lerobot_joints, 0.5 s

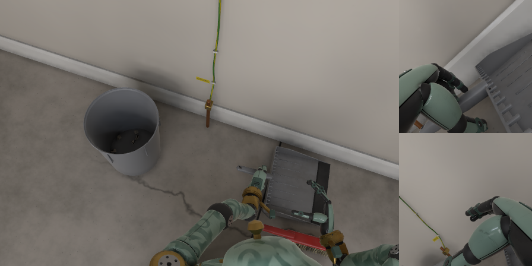R joints 106 28 7 121 -64 88 69, 394 -79 303, 22 97 4, 97 -22 5, 81, tips 13 -10 103, 18 89 104, 3 90 105. L joints 63 -15 16 43 18 52 -23, 511 34 43, 48 -5 -87, -87 -11 -48, 33, tips 13 -8 104, 12 -69 105, 5 -37 62. Torso joints 13. Camera 46 100 1306, 39 15 -91, 35 -94 0
{"right_j1.pos": 105.7, "right_j2.pos": 27.5, "right_j3.pos": 6.9, "right_j4.pos": 120.6, "right_j5.pos": -63.6, "right_j6.pos": 88.4, "right_j7.pos": 68.6, "right_grip.pos": 100, "right_thumb_x.pos": 12.6, "right_thumb_y.pos": -10.3, "right_thumb_z.pos": 103.3, "right_index_x.pos": 17.8, "right_index_y.pos": 89.0, "right_index_z.pos": 104.3, "right_middle_x.pos": 3.4, "right_middle_y.pos": 89.6, "right_middle_z.pos": 105.3, "left_j1.pos": 62.8, "left_j2.pos": -14.5, "left_j3.pos": 16.3, "left_j4.pos": 42.6, "left_j5.pos": 18.3, "left_j6.pos": 51.6, "left_j7.pos": -22.5, "left_grip.pos": 41, "left_thumb_x.pos": 12.7, "left_thumb_y.pos": -7.7, "left_thumb_z.pos": 104.0, "left_index_x.pos": 12.4, "left_index_y.pos": -69.3, "left_index_z.pos": 105.4, "left_middle_x.pos": 4.8, "left_middle_y.pos": -37.0, "left_middle_z.pos": 62.1, "t1.pos": 12.5}

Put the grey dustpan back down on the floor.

{"right_j1.pos": 105.7, "right_j2.pos": 27.5, "right_j3.pos": 6.9, "right_j4.pos": 120.6, "right_j5.pos": -63.6, "right_j6.pos": 88.4, "right_j7.pos": 68.6, "right_grip.pos": 100, "right_thumb_x.pos": 12.6, "right_thumb_y.pos": -10.3, "right_thumb_z.pos": 103.3, "right_index_x.pos": 17.8, "right_index_y.pos": 89.0, "right_index_z.pos": 104.3, "right_middle_x.pos": 3.4, "right_middle_y.pos": 89.6, "right_middle_z.pos": 105.3, "left_j1.pos": 86.2, "left_j2.pos": -9.4, "left_j3.pos": 24.2, "left_j4.pos": 84.0, "left_j5.pos": 18.7, "left_j6.pos": 70.2, "left_j7.pos": -20.4, "left_grip.pos": 52, "left_thumb_x.pos": 12.5, "left_thumb_y.pos": -1.4, "left_thumb_z.pos": 105.0, "left_index_x.pos": 12.4, "left_index_y.pos": -76.4, "left_index_z.pos": 105.4, "left_middle_x.pos": 5.0, "left_middle_y.pos": -36.4, "left_middle_z.pos": 62.7, "t1.pos": 12.8}
